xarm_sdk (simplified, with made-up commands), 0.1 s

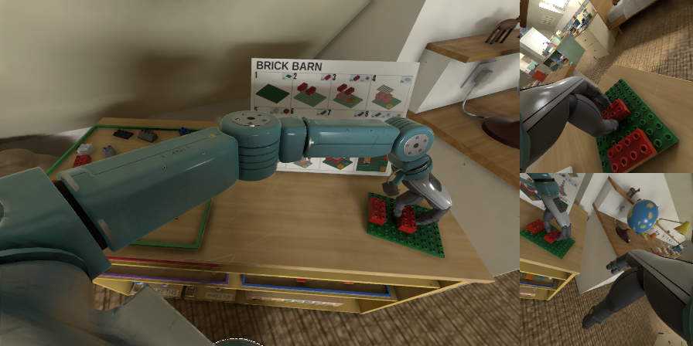R 455 -355 199, 0 0 -100, 100 0 0, 96, tips 15 -12 123, 21 106 124, 4 106 125. L 616 -136 30, 0 -1 -100, -19 98 -1, 25, tips 14 -27 124, 20 -67 125, 3 -68 125. Base. Head 32 49. Camera 230 41 456, 56 35 -76, 53 -85 0
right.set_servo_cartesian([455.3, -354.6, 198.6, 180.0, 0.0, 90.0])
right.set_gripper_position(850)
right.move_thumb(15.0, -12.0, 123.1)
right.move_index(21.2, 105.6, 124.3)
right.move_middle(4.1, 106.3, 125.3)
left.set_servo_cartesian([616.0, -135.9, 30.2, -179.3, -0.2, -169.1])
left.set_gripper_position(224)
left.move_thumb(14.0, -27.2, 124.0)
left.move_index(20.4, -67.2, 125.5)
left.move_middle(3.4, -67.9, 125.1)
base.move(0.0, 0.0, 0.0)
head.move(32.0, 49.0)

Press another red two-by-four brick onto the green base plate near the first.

left.set_servo_cartesian([615.4, -135.0, 24.2, -179.3, -0.2, -169.1])
left.set_gripper_position(94)
left.move_thumb(17.2, -59.3, 111.1)
left.move_index(20.0, -43.9, 117.3)
left.move_middle(4.0, -56.3, 121.0)
